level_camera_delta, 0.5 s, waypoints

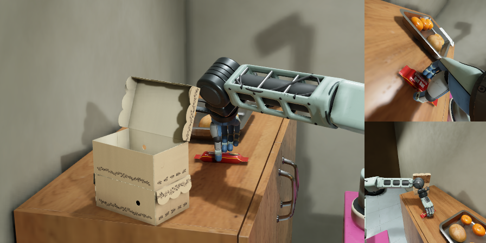R 82 438 1304, 1 100 1, 13 -1 99, 47, tips 13 9 105, 17 69 105, 3 69 105, -10 70 103, -24 71 92. Camera 462, 0 27 96, 100 1 0

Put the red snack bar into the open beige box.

R501508501500500500488t500507500i500493500m500495500r500495500l500495500
